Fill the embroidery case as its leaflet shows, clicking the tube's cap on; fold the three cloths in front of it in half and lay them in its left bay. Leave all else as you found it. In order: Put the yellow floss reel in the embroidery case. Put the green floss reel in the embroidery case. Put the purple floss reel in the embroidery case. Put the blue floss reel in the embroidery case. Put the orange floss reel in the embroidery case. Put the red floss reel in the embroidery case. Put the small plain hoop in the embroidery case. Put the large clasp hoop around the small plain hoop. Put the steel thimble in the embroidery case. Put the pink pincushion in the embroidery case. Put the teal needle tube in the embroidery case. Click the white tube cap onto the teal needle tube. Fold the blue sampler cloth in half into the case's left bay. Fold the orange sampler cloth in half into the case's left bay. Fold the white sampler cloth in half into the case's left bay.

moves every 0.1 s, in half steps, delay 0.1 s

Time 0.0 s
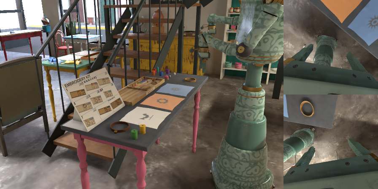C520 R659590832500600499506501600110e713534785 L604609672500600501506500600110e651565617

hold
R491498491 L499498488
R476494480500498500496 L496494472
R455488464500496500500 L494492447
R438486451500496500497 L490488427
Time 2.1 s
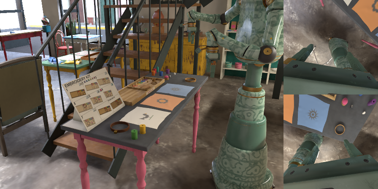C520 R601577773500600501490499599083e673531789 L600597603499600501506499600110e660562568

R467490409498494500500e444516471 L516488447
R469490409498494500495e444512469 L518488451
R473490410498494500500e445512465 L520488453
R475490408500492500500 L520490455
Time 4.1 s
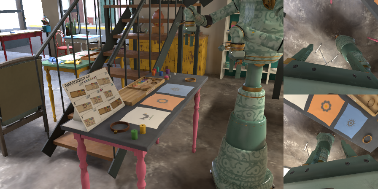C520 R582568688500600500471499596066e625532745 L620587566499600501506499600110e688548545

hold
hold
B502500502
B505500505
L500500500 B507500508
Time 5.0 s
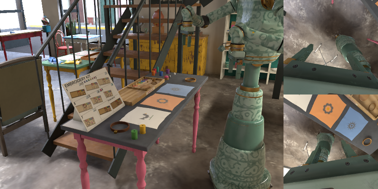C520 R577568685499600500468500595066e618533743 L619587563500600500502500600110e688548545

B518501520
B519501522
R500500500 B521501524
B523501526
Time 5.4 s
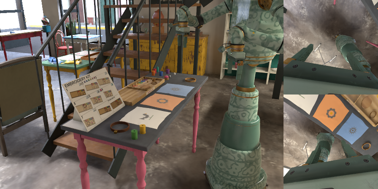C520 R568568678500600500462500593066e607533739 L617588559500600500496500600110e687548545

B525501528
B526501529
B528502531
B529502532
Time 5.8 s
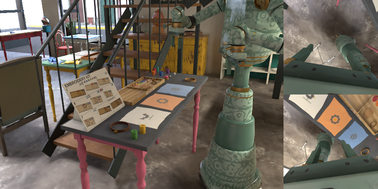C520 R557568668500600500455500589066e591533732 L615587553499600500488500599110e686548545

B531502534
B531502535
B532502536
B533502536
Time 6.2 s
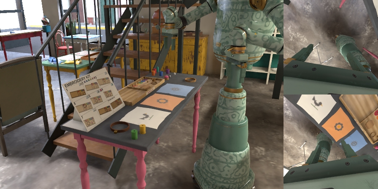C520 R544568654500600500446500584066e571533721 L614588546499600500478499598110e685548545

B534502537
B534502538
B534502539
B534502538
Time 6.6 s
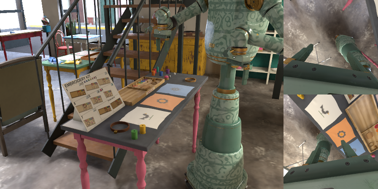C520 R531568637500600500437500578066e552533708 L612588538499600500467499595110e684548545

B534503538
B535503538
B534502538
B533502537
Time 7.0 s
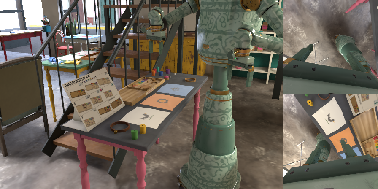C520 R521568619499600500429500570066e533533691 L613587529499600500457499590110e682548544

B533502536
B532502536
B531502535
B530502534
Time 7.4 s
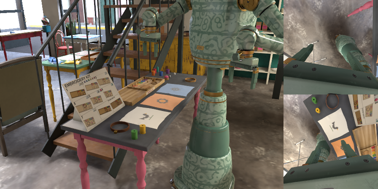C520 R512568601500600500422500562066e517533674 L613587522499600500448500585110e681548544

B529502532
B527501530
B526501528
B524501527
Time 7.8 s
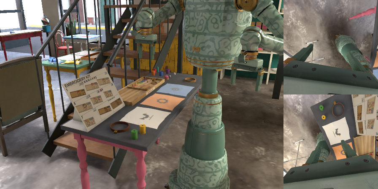C520 R507568584500600500416500555066e504533657 L614588515499600500440499580110e680548543

B523502526
B521501523
B519501521
B517501519
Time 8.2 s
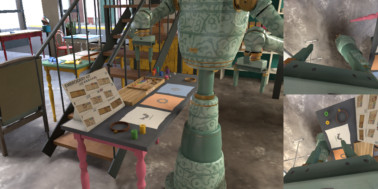C520 R503568571500600500413500549066e495533643 L616588509499600500434499576110e679548543

B515501517
B513500514
B510500512
B508500509
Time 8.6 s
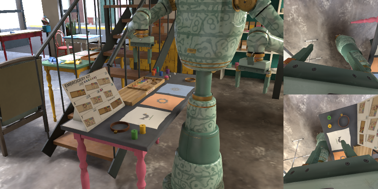C520 R502568562500600500410500544066e490533633 L617588506499600500431499572110e679548542

B506501507
B504500504
hold
hold
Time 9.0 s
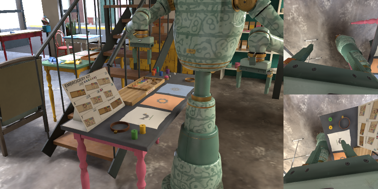C520 R501568559500600500410500543066e488533629 L618588505499600500430499571110e679548542

hold
R500500502 L500500502e504496496
R500508500e488492501 L500508500e515482483
R500516498e480488502 L500518500e524474472
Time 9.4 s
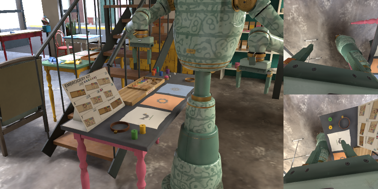C520 R501569560500600500410500543066e488533629 L618588505499600500430499571110e679548542

R500526500e480494502 L502526498e525478468
R500532500e482506503 L500532500e520488470
R500540502e484516503 L500540500e518496471
R500548500e488524501 L500548502e514502475
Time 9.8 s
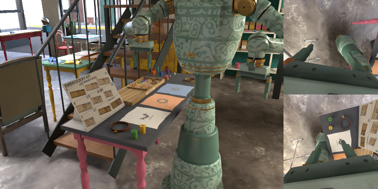C520 R501575559499600500410499543066e484532629 L618594505500600500430500571110e683544536

R500554500e490528501 L500552500e510508479
R500550500e492528501 L500550500e507512483
R500544502e492528501 L500544500e505514484
R500536502e492528499 L502538500e505516486
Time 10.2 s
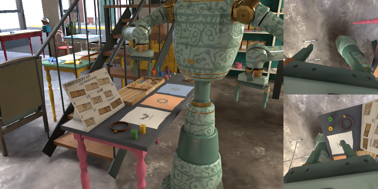C520 R501586559499600500410499543066e482538629 L618605505500600500430500571110e686546531

R502538500e492530499 L502538500e503518486
R502542500e494532498 L500540502e503520486
R500544500e494534500 L500544500e501520486
R500542500e494532500 L500542500e501520486
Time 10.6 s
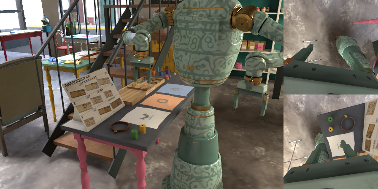C520 R501595559499600500410500543066e480544629 L618614505499600500430500571110e686549528

R500540500e492532497 L500540500e501522488
R500542500e492534497 L500542502e499522488
R500546502e492536499 L500546502e499524488
R500546500e492536499 L500546500e499524488
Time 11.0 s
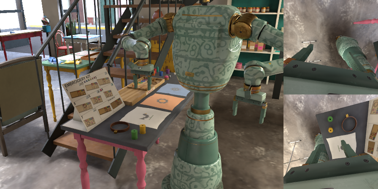C520 R501604559499600500410500543066e479551629 L618623505500600500430500571110e686554525

R500542500e492536497 L500542500e499524488
R500546500e492536497 L500544500e497524488
R500544500e492534497 L500544502e497524490
R500542502e492534497 L500542500e497524490
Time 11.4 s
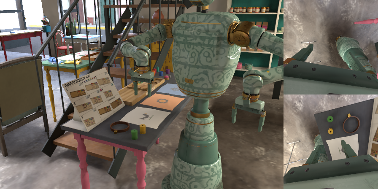C520 R501614559499600500410500543066e477559628 L618633505500600500430500571110e686559523

R500540502e492534497 L500540500e497526490
R502542500e492534497 L500542500e497528492
R502540500e492532495 L500540500e497526492
R500538500e490532497 L500538502e498528494
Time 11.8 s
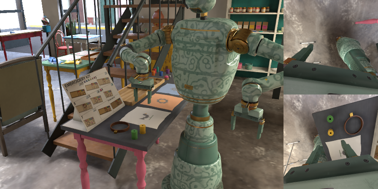C520 R501623559499600500410499543066e476566628 L618642505500600500430500571110e686565521

R500540500e490534497 L500540502e498534496
R500542500e490534495 L500542500e498538498
R500540500e490530495 L500542500e498538498
R500538500e488528495 L500540500e500538500
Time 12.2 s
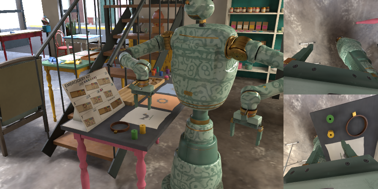C520 R501631559499600500410499543066e474573627 L618650505499600500430500571110e685571520

R502534502e488526495 L500534500e502544504
R500526502e488520495 L502526502e505544508
R500516500e490508497 L502516502e504528504
R502506500e494496498 L500508500
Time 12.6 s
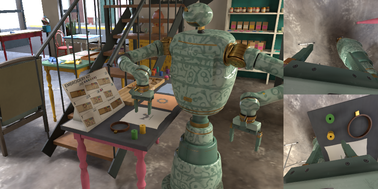C520 R501638559499600500410499543066e471578626 L618657505499600500430499571110e686580521

Re498494500 L500502500
hold
hold
hold
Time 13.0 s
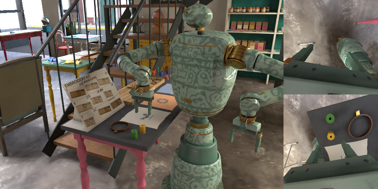C520 R501638559499600500410499543066e471577625 L618657505499600500430499571110e686581521

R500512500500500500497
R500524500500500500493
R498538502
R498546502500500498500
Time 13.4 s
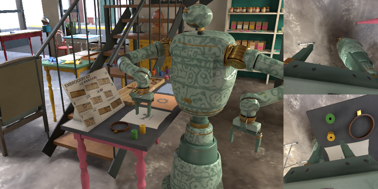C520 R501642559499600500410499543059e471579625 L618657505499600500430500571110e686581521

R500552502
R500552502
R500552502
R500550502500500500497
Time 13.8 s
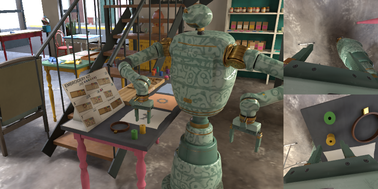C520 R501652559500600500410500543059e472586626 L618657505499600500430500571110e686581521

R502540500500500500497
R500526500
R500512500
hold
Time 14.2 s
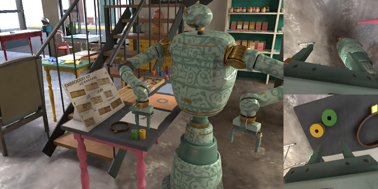C520 R501660559500600500410500543056e474591626 L618657505499600500430499571110e686581521

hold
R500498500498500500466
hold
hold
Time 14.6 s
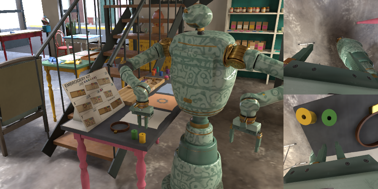C520 R501660559501600500410501543022e474591626 L618657505499600500430499571110e686581521

hold
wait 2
R500486502502498502507
R500472500502494502522
R501454492500490500500
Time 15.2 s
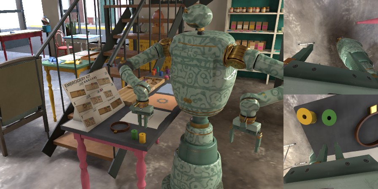C520 R501658559500600500409500542036e474590626 L618657505499600500430500571110e686581521

R501448484500486500500
R501460466500482500500
R498478448500476500503
R499492438500474500500
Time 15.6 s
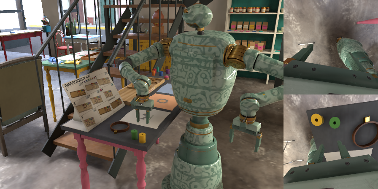C520 R501649554500600500405500531047e474585623 L618657505499600500430500571110e686581521

R499498436500476500500
R497500436500476500500
R497500438500478500500
R500500452500482500500
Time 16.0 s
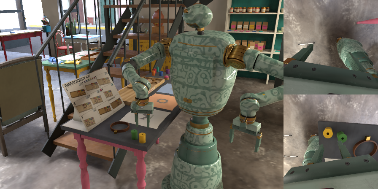C520 R501649541500600501401500513047e480586612 L618657505499600500430500571110e686581521

R501500468500488500503
R499500484498494502500
hold
hold
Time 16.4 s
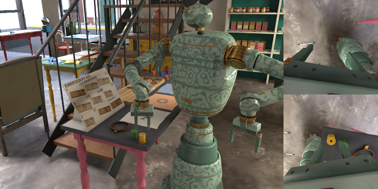C520 R501649534500600501400500506050e486586605 L618657505499600500430500571110e686581521

hold
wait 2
R500506502
R500514502
R500524502
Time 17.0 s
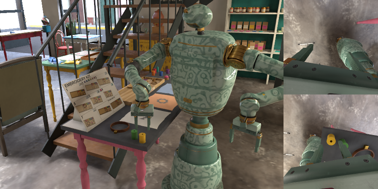C520 R501649535499600500400499506050e486586605 L618658505499600500430500571110e686581521

R500532502500500498497
R498534504
R498532504
R500526502
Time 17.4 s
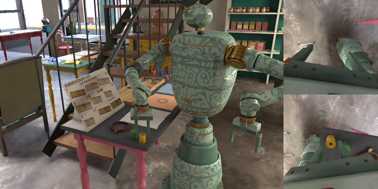C520 R500656535500600501400500506047e487590606 L618658505499600500430499571110e686581521

R500518502
hold
hold
hold
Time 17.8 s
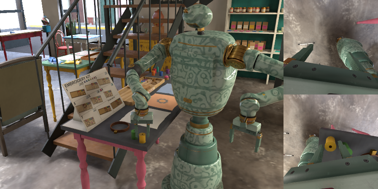C520 R500660535500600500400500506047e488592606 L618658505499600500430499571110e686581521

hold
hold
R502498500
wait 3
R498506496
R499512492
R500510494
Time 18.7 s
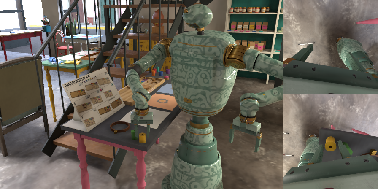C520 R500660535500600500400500506047e488592606 L618657505499600500430500571110e686581521

R500504498
hold
hold
R502498500498500500497
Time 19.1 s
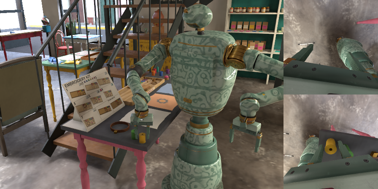C520 R500661534500600500400500506047e489593605 L618657505499600500430500571110e686581521

hold
R500500502500500500497
hold
R500500500500500500497
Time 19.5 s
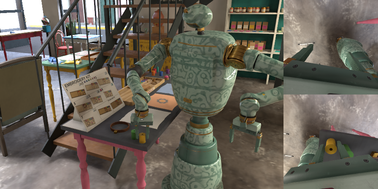C520 R500661534500600500400500506041e489593605 L618657505499600500430500571110e686581521

hold
R500498500500500500497
hold
R500498502500500500497
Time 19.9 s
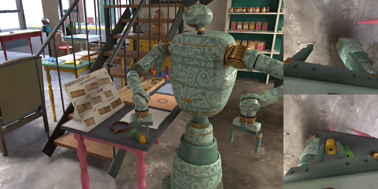C520 R500661534500600500400500506035e489593605 L618658505499600500430499571110e686581521

hold
R500500500500500500497
R500500500
hold
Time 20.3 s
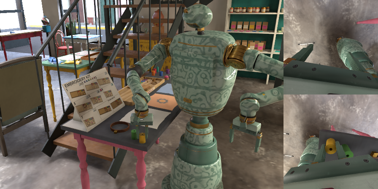C520 R500661534500600500400500506031e489593605 L618657505499600500430500571110e686581521

R500500500500500500497
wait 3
R500480500
R500458500
R498430502500504502500
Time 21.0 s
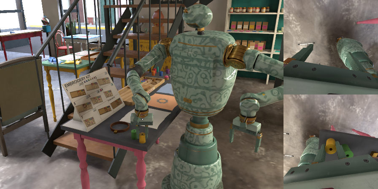C520 R500660534500600500400500506031e489592605 L618658505499600500430500571110e686581521

R497416510
R487418531500504500500
R476436554500506498500
R464462573500506500500
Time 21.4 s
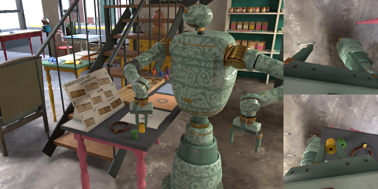C520 R499645536499600500400499508031e483584608 L618658505499600500430499571110e686581521

R459484583500504500500
R459496589502504500500
R459498591502504498500
R459498591502504498500
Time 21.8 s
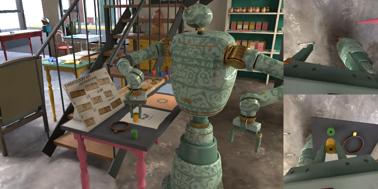C520 R491639553499600499401499512031e472581624 L618658505499600500430499571110e686581521

R459500591502504500500
R461500591502504500500
R465500591502504500500
R467498592502504500500
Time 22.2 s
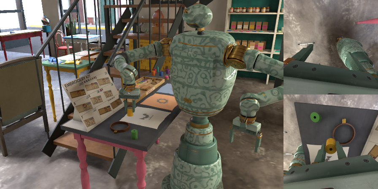C520 R482639571500600499401500515031e466580642 L618658505499600500430499571110e686581521

R470498594502504500500
R474500596500504498500
R476500596500504498500
R478500595502504500500
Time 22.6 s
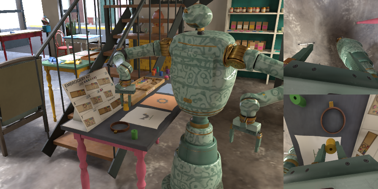C520 R476639590500600499402500518031e465578663 L618658505499600500430499571110e686581521

R482498595502504500500
R486498597502504500500
R488498597500504500500
R490500596500504500500
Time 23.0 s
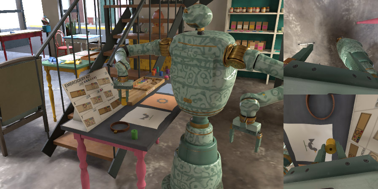C520 R472639610500600500402500521031e469575683 L618658505499600500430499571110e686581521

R492500596502504500500
R494498596502504500500
R498498596
R500498596500504500500
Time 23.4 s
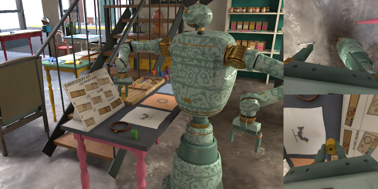C520 R470639630500600500403500524031e478569701 L618658505499600500430499571110e686581521

R500500598
R500500596502504500500
R502500596
R504500597500504500500
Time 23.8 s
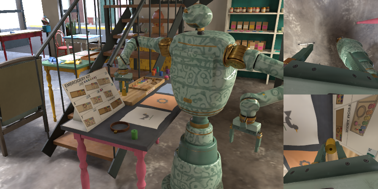C520 R469639650500600499403500526031e492561716 L618657505499600500430499571110e686581521

R506500597500504500500
R508500597502504500500e577476538
R510500595502504498500
R510502595
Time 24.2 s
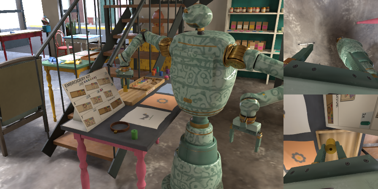C520 R470639671499600500404500528031e508554726 L618657505499600500430499571110e686581521

R510502595500504500500
R512502595e573490520
R514502595502504500500e567496515
R516502596502504500500e561498511
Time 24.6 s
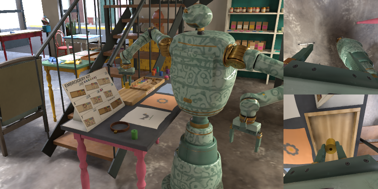C520 R472640690500600499405500531031e524551730 L618657505499600500430499571110e686581521

R517504594e557498509
R519504594500504500500e554502506
R521504594e550506504
R523504594e546508502
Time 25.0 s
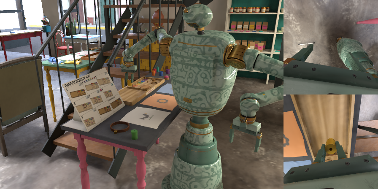C520 R476641710500600499406500533031e536551733 L618658505499600500430499571110e686581520

R525504592502504500500e540510501
R527506592e534508501
R527506592500504500500e518490497
R527506590e500474496
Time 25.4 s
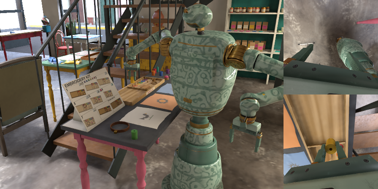C520 R480642730500600500406500535031e545553733 L618657505499600500430499571110e686581521

R529506591502502500500e488468495
R529506591502504500500e486476495
R529506593e494502500
R527506592500502500500
